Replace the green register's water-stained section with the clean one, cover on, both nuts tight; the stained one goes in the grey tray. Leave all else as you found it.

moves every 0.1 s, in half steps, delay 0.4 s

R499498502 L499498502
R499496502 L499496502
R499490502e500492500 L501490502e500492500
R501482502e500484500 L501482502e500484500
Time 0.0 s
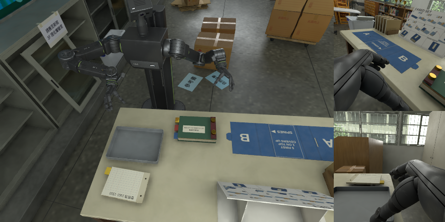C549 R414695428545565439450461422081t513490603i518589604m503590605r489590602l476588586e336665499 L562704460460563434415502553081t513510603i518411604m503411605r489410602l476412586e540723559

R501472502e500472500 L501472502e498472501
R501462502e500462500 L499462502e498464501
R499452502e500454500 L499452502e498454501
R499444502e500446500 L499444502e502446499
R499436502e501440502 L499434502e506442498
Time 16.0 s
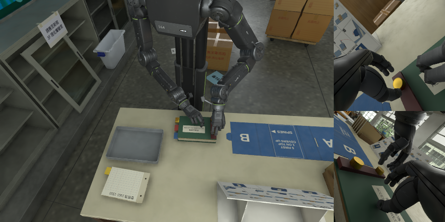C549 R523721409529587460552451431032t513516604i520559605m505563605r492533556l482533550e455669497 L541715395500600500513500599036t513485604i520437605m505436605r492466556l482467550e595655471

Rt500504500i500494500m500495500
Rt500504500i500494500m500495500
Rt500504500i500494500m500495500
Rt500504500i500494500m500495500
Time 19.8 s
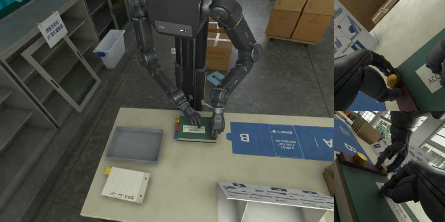C549 R524724408531586459551449431000t512540602i519540605m506542605r492535550l482534545e456668495 L541721395500600500513500599036t513485604i520437605m505436605r492466556l482467550e593657472

Rr500500501
hold
hold
L498498486
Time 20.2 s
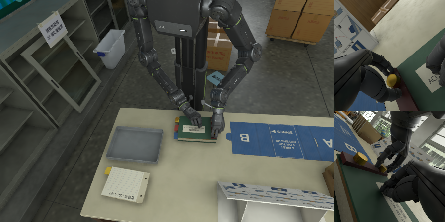C549 R524724408530586459552449431000t512540603i520541605m505542606r492534551l482533546e457668495 L541721395500600500513500599036t513485604i520437605m505436605r492466556l482467550e593657472

L494498475
L484498474
Rl500500501 L474500477
L473500475
L480498468t501494500
L493498464t500492500
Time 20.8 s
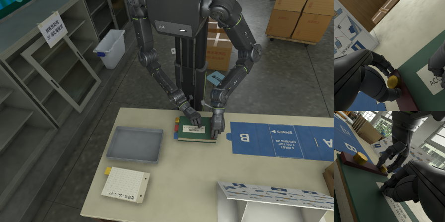C549 R524724408530586459552449431000t512540603i520541605m505542606r492534551l482533546e457668495 L540721393500600500513500599038t512487605i520437605m505436605r492466556l482467550e592657469

L508498464t499489499
L523500472t497490499
L533500484
L535500500t496498500
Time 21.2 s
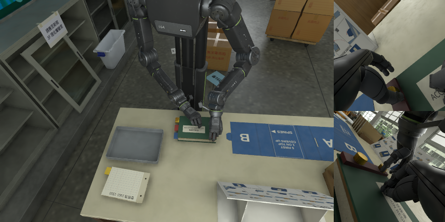C549 R524724408530586459552449431000t512540603i520541605m505542606r492535551l482533547e457668495 L537721389500600500513500599042t514491605i520437605m505436605r492466556l482467550e589660466

L531500513t497501500
L520500525t498503500
L505500532t500505500
L491500532t501507501
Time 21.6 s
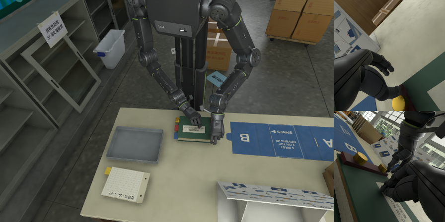C549 R524724408530586459552449431000t512540603i520541605m505542606r492535551l482533547e457668495 L540721385500600500512500599030t513480604i520437605m505436605r492466556l482467550e591658464

L477500528t503509501
L465502517t505510502
L459500502t508509502
L464498484t511502501
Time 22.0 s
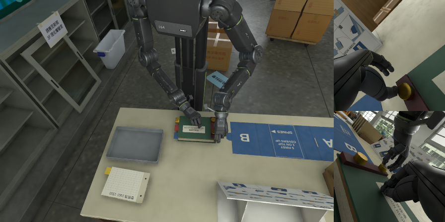C549 R524724408530586459552449431000t512540603i520541605m505542606r492535551l482533547e456668495 L543720388500600500513500599028t509478603i520437605m505436605r492466556l482467550e593657468

L475498472t510496500
L491498465t507493500
L507500467t503493500
L522500475t500494500
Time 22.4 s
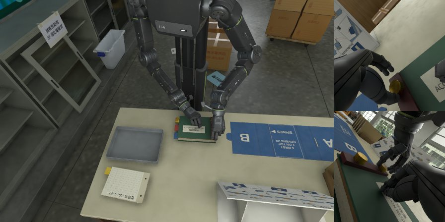C549 R524724408530586459552449431000t512540603i520541605m505542606r492535551l482533547e457668495 L539720391500600500513500599044t509493605i520437605m505436605r492466556l482467550e590659468

L531500484t498495500
L535500500
L531502513t495500500e528480508
L523502527t494503500e524484518
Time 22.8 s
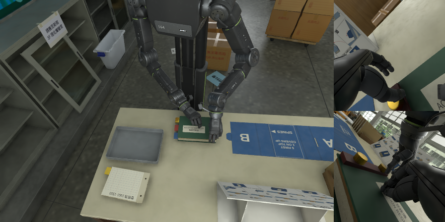C549 R524724408530586459552449431000t512540603i520541605m505542606r492535551l482533547e457668495 L537720386500600500513500599038t519487605i520437605m505436605r492466556l482467550e589659465

L509502535t492507500
L492502536t492511501
L478502532t494515502
L467504521t499519502
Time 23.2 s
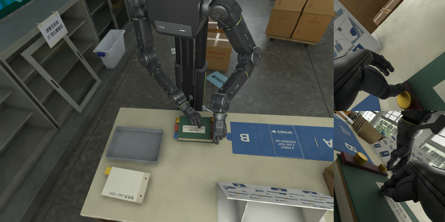C549 R524724408530586459552449431000t512540603i520541605m505542606r492535551l482533547e457668495 L542720386500600500512500599027t519477604i520437605m505436605r492466556l482467550e593657465

L461504508t502520502
L464502490t510515502
L472500475t513505502
L488500466t513497502
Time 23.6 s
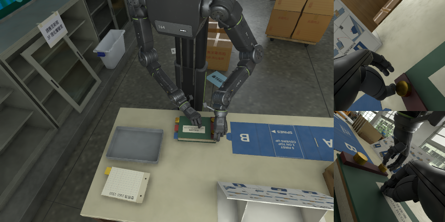C549 R524724408530586459552449431000t512540603i520541605m505542606r492535551l482533547e456668495 L542720390500600499513500599027t503476602i520437605m505436605r492466556l482467550e593657468

L504500465t509492501
L521500473t504488500
L531500484t500487500
L535500498t498488500
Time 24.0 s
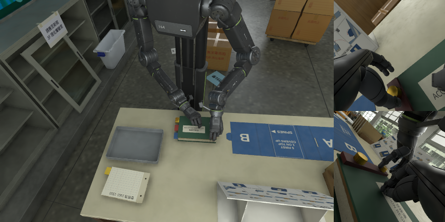C549 R524724408530586459552449431000t512540603i520541605m505542606r492535551l482533547e457668495 L537720389500600500513500599051t510500604i520437605m505436605r492466556l482467550e589659466

L535502512t494492500
L525502526t491496500
L510502534t490503501
L494504535t490509501
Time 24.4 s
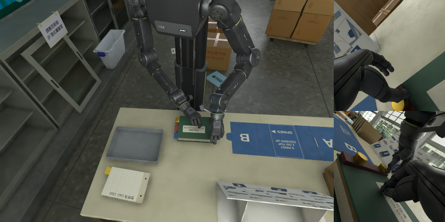C549 R524724408530586459552449431000t512540603i520541605m505542606r492535551l482533547e457668495 L539720385500600500512500599039t525488604i520437605m505436605r492466556l482467550e591658464

L483504534t488515502
L483504539t490521503
L490502543t494527504
R499518502 L494502535t498531504
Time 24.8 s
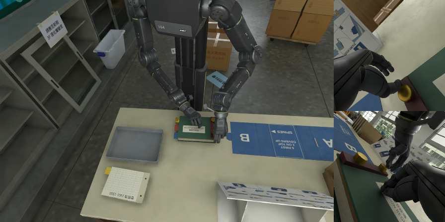C549 R524724408530586459552449431000t512540603i520541605m505542606r492535551l482533547e457668495 L543720387500600499512501599022t520471602i520437605m505436605r492466556l482467550e593657467

Lt505527503
Lt508504501
Lt508493501
L500500500t506489500
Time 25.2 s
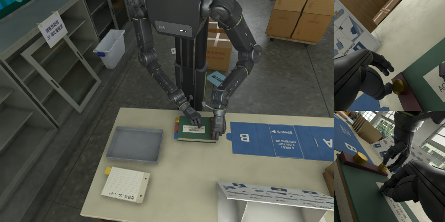C549 R524724408530586459552449431000t512540603i520541605m505542605r492535551l482533547e457668495 L541720393500600500513500599032t502482603i520437605m505436605r492466556l482467550e593657472

hold
L499500496
L497502484
L492504475502500499500
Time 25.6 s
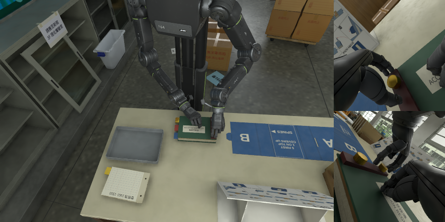C549 R524724408530586459552449431000t512540603i520541605m505542605r492535551l482533547e457668495 L541720395500600500513500599041t511491605i520437605m505436605r492466556l482467550e592657472

L482504476
L475502478
L475500474t501496500
L482500468t502493500
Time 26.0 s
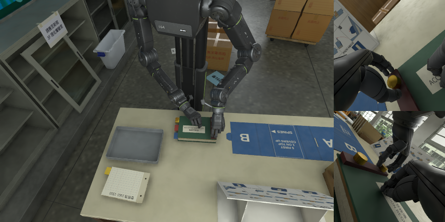C549 R524724408530586459552449431000t512540603i520541605m505542605r492535551l482533547e457668495 L541720394500600500513500599036t512485604i520437605m505436605r492466556l482467550e592658471

L497500463t501491500
L512500465t499489500
L528500475t497491500e517486480
L536500487t494493499e524482491
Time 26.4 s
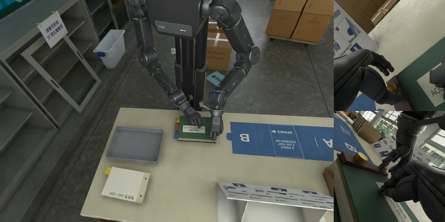C549 R524724408530586459552449431000t512540603i520541605m505542606r492535551l482533547e457668495 L537721390500600501513499599043t513492604i520437605m505436605r492466556l482467550e589660467

L537500504t493496499e528482504
L531502518t493501500e526484517
L517500528t496503500
L501500531t498505500
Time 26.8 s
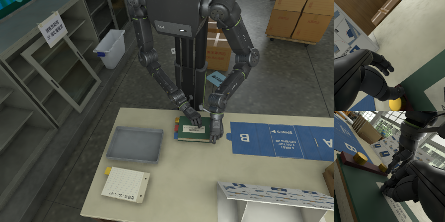C549 R524724408530586459552449431000t512540603i520541605m505542606r492535551l482533547e457668495 L539720385500600501512499599032t517481605i520437605m505436605r492466556l482467550e590658464

L486500529t500506501
L473502523t502507501
L464500511t505506501
L461500495t507504501
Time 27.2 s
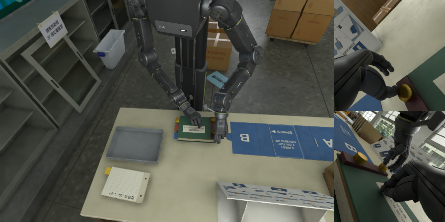C549 R524724408530586459552449431000t512540603i520541605m505542605r492535551l482533547e457668495 L544720388500600501513499599029t509478604i520437605m505436605r492466556l482467550e593656467

L467500481t510500501
L478500469t511495500
L495498464t509491500
L510500465t504489499
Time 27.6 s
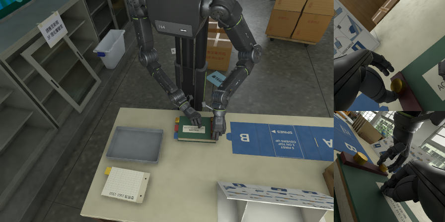C549 R524724408530586459552449431000t512540603i520541605m505542605r492535551l482533547e457668495 L540720391500600501513499599040t504489604i520437605m505436605r492466556l482467550e591658469

L525500473t500490499
L534500488
L537500504
L531502518t495501501
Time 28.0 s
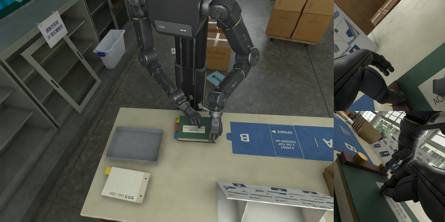C549 R524724408530586459552449431000t512540603i520541605m505542605r492535551l482533547e457668495 L537720387500600501513499599040t518489605i520437605m505436605r492466556l482467550e589659465

L519502528t493504501
L504504534t492509502
L488504535t492514502
L473504529t495518503
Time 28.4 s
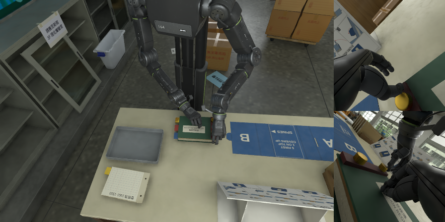C549 R524724408530586459552449431000t512540603i520541605m505542605r492535551l482533547e457668495 L542720386500600500512500599027t521476603i520437605m505436605r492466556l482467550e592657465

L463504515t500520503
L460502500t504515502
L467500481t508507501
L479500471t510500501
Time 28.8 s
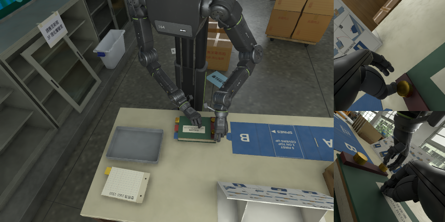C549 R524724408530586459552449431000t512540603i520541605m505542605r492535551l482533547e457668495 L543720390500600500512500599026t507475602i520437605m505436605r492466556l482467550e592657469

L494500466t510494501
L511500467t506490500
L525500473t502487500e517488480
L533500486t499485499e524484491
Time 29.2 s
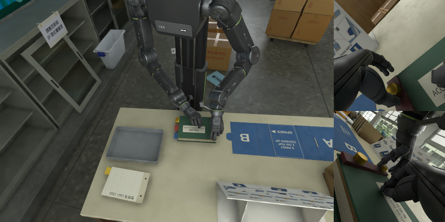C549 R524724408530586459552449431000t512540603i520541605m505542605r492535551l482533547e457668495 L538720390500600501513499599049t507498604i520437605m505436605r492466556l482467550e589660467

L537500499t496487499e528482502
L534502515t492493499e527484515
L521504529t491500500e520488523
L506504534t490506501
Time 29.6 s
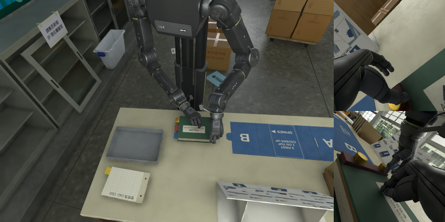C549 R524724408530586459552449431000t512540603i520541605m505542606r492535551l482533547e457668495 L539720386500600501512499599042t524491605i520437605m505436605r492466556l482467550e590659464

L490504535t489511502
L479504536t492517503
L483502539t496521504
L488500537t502522504
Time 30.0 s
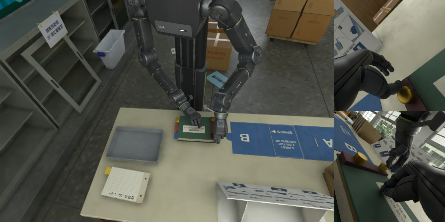C549 R524724408530586459552449431000t512540603i520541605m505542605r492535551l482533547e457668495 L543720387500600500512500599022t518471601i520437605m505436605r492466556l482467550e593657467

Lt507516502
L497498511t507502501
Lt505495500
Lt504493500
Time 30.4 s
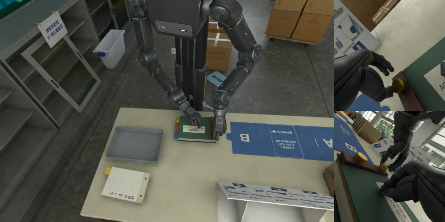C549 R524724408530586459552449431000t512540603i520541605m505542605r492535551l482533547e457668495 L541720393500600501513499599034t503484603i520437605m505436605r492466556l482467550e593657471

hold
hold
L499504490
L497506476
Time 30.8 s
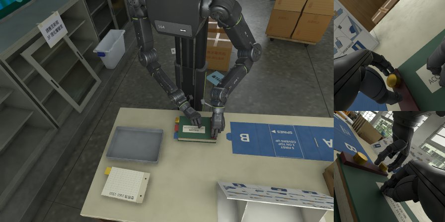C549 R524724408530586459552449431000t512540603i520541605m505542606r492535551l482533547e457668495 L541720395500600500513500599039t511488605i520437605m505436605r492466556l482467550e593657472

L487506472
L478502475
L474500477498500501500
L477500472t501494500
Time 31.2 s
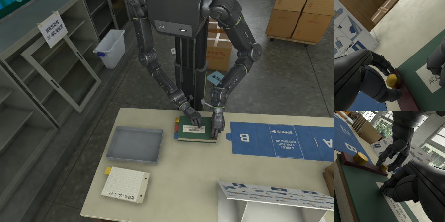C549 R524724408530586459552449431000t512540603i520541605m505542606r492535551l482533547e457668495 L541720394500600500513500599036t513485604i520437605m505436605r492466556l482467550e592657471

L490500466t501491500
L505500463t499491499
L520500471t497494499
L532500482t496497499
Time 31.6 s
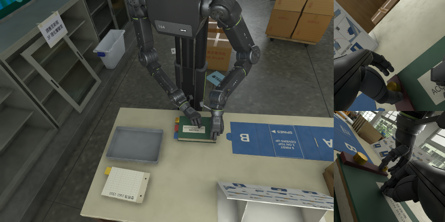C549 R524724408530586459552449431000t512540603i520541605m505542606r492535551l482533547e457668495 L538721391500600500512500599042t513492605i520437605m505436605r492466556l482467550e589659468

L535500498t496500500
L531502513t497502500
L522500525t499503501
L509500531t500504501
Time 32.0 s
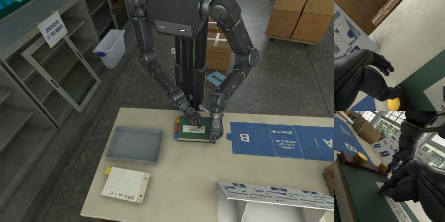C549 R524724408530586459552449431000t512540603i520541605m505542605r492535551l482533547e457668495 L539720385500600500512500599031t514481604i520437605m505436605r492466556l482467550e589659465

L493500531t501505501
L479502527t502504500
L479500527t504503500
L487496531t506500500
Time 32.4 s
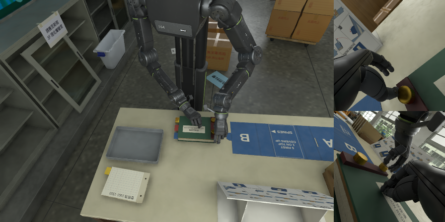C549 R524724408530586459552449431000t512540603i520541605m505542605r492535551l482533547e457668495 L544720387500600500513500599032t510481604i520437605m505436605r492466556l482467550e593657467

L495496525t505498500
Lt502498500
Lt500498500
L501500502t499499500
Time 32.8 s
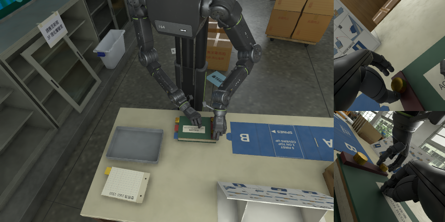C549 R524724408530586459552449431000t512540603i520541605m505542606r492535551l482533547e457668495 L541720392500600500513500599039t511488604i520437605m505436605r492466556l482467550e592657471

hold
hold
Lt499496500i500505500m500504500
Lt500490500i500510500m500510500
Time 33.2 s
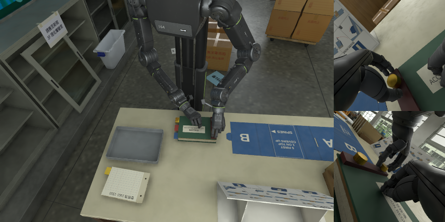C549 R524724408530586459552449431000t512540603i520541605m505542606r492535551l482533547e457668495 L541720395500600500513500599036t513485604i520437605m505436605r492466556l482467550e592657473

hold
Lt500494499i500503499m500503499r500500499l501500499
Lt501487497i499506498m500505498r500500498l501500498
Lt502480493i499510496m500508496r500500497
L498500499500492500500t502480493i498511497m500509497l500500498e494504500
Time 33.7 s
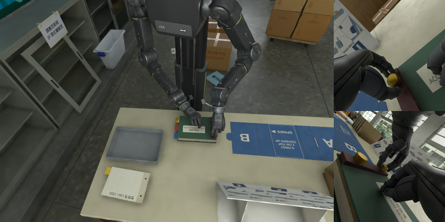C549 R524724408530586459552449431000t512540603i520541605m505542606r492535551l482533547e457668495 L541720395500600500513500599021t513478605i520445606m505444605r492466556l482467550e592657473

L498500499500474500500t502482494r500500498l500500498
L498500499500456500500t502487496i499508498m499505498r500500498
L498500499500442500500t502484495i499509498m499506498r500500498l501500498
L499498498502442499500t503482494i499510497m500507497r500500498
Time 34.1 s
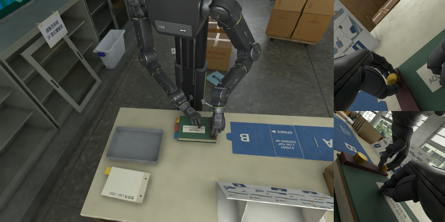C549 R524724408530586459552449431000t512540603i520541605m505542606r492535551l482533547e457668495 L541720395500600500512500599016t512475604i520445605m505446604r492466553l482467548e592657473

L499490498502450499500t503480493i498511497m500508497r500500498l500500498
L505484496500464500500r500500498l500500498
L518478490i498511496r500499498
L541482483t502485495i499509497m500506498l500499499
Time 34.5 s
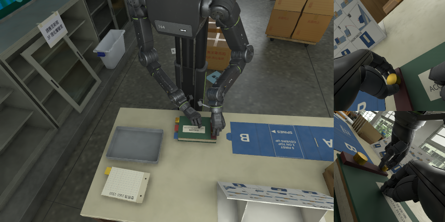C549 R524724408530586459552449431000t512540603i520541605m505542606r492535551l482533547e457668495 L541720395500600500484500599017t512475604i520446605m505447604r492467551l483467546e582663478

L569496473t502487496m500505498r500499499l500499499
L576520469r500499499
L563550474l500499499e528490481
L539570484t502485495
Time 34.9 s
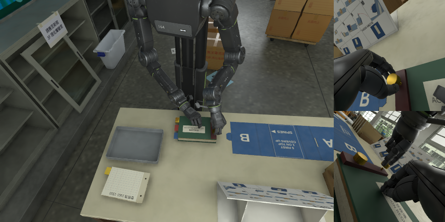C549 R524724408530586459552449431000t512540603i520541605m505542606r492535551l482533547e457668495 L544717394500600500469500595016t512475604i520445605m505447604r492466548l482467544e578664480

L519572492499500498500t503483494i499510497m500507497r499499499
L505562496t503481493i498511496m500508496
L502546499t503480493i498512496
L500530500r500499500
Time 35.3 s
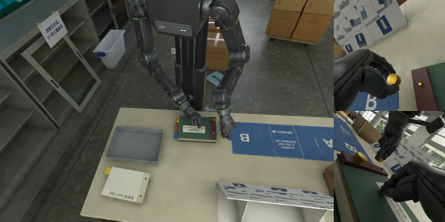C549 R524724408530586459552449431000t512540603i520541605m505542605r492535551l482533547e457668495 L554723390500600500469500595017t512475604i520445605m505446605r492465548l482465543e582662477

L500516500t502482494i498511497m499507497
Lt502487496i499508498m499505498
hold
hold
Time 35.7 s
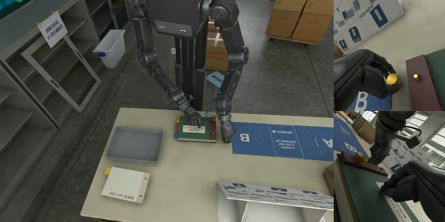C549 R524724408530586459552449431000t512540603i520541605m505542606r492535551l482533547e457668495 L555732390500600500469500595016t513475604i520446605m505447604r491464547l482465543e580664476

Lt501492498i499505499m500503499
Lt500499500i499501500m500501500
Lt500501500i500499500m500499500
Lt500501500i500499500m500498500
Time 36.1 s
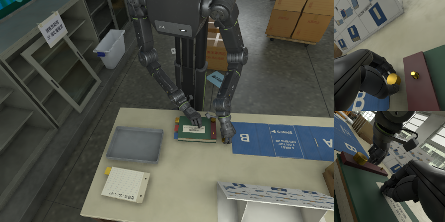C549 R524724408530586459552449431000t512540603i520541605m505542606r492535551l482533547e457668495 L555733390500600500469500595017t513475604i520445605m505447604r491464547l482465543e579664476

Lt500501500i500498500m500498500
Lt500502500i500497500m500497500
Lt500507500i500493500m500493500r500501502l500501502
Lt500507500l500501503
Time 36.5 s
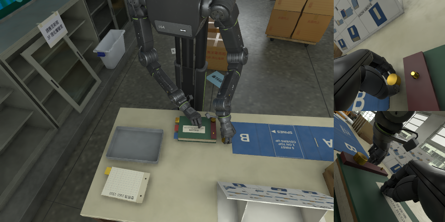C549 R524724408530586459552449431000t512540603i520541605m505542606r492535551l482533547e457668495 L555733390500600500469500595020t513477604i520444606m505445604r491464547l482465543e579664476

Lm501495501r500502505l501502503
Lr500500504l501501504
Lr500500503l500500503
Lr500500502l500500502
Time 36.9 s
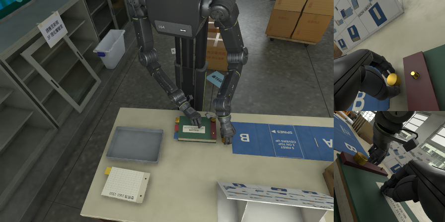C549 R524724408530586459552449431000t512540603i520541605m505542606r492535551l482533547e457668495 L555733390500600500469500595032t512483604i520438606m505439605r491465549l481466544e579664476

L499492498r500500502l500500501
L499472498l500500501
L500450500r500500501
L500432500l501500501
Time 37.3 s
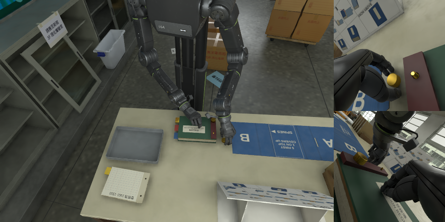C549 R524724408530586459552449431000t512540603i520541605m505542606r492535551l482533547e457668495 L555733390500600500469500595035t512485604i520436606m506437605r492465553l482467548e579664476

L496424507502504499500r500501501
L487428527502514499500e541476517
L477442549502524499500
L467464571500534500500
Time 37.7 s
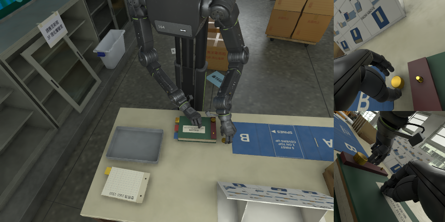C549 R524724408530586459552449431000t512540603i520541605m505542606r492535551l482533547e457668495 L555726390500600500469500595036t512485604i520436606m506437605r492465554l482467549e581663477

L460484581501540502500
L458494588501544502500
L459498586501544502500
L463500578500540500500
